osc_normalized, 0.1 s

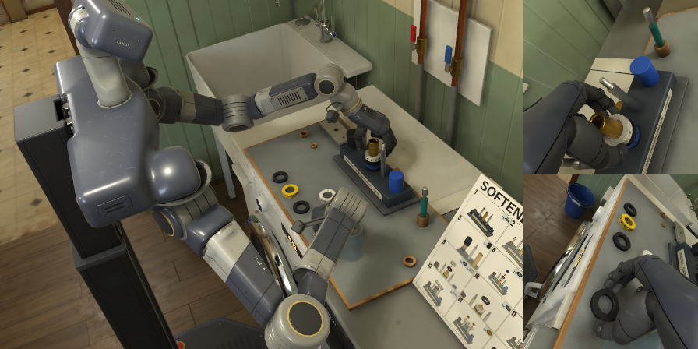R 389 -142 877, 1 0 -100, 9 100 0, 46, tips 15 16 124, 24 77 125, 6 76 125, -10 40 66, -21 39 60. L 616 4 960, 0 0 -100, -76 65 0, 40, tips 15 -18 125, 24 -73 126, 6 -73 125, -10 -42 60, -22 -40 54. Base. Camera 44 -940 1839, 20 74 -64, 92 -37 -15

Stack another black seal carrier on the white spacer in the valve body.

[0.000, 0.000, 0.000, 0.000, 0.000, 0.000, 0.41, 0.000, 0.000, 0.000, 0.000, -0.009, 0.000, 0.000, -0.011, 0.000, 0.000, 0.000, 0.000, 0.000, 0.000, 0.000, -0.001, 0.000, -0.006, 0.000, 0.000, 0.000, 0.20, -0.003, 0.015, 0.000, 0.003, -0.010, 0.000, 0.000, -0.007, 0.001, 0.000, 0.000, 0.000, 0.000, 0.000, 0.000, 0.000, 0.000, 0.000]
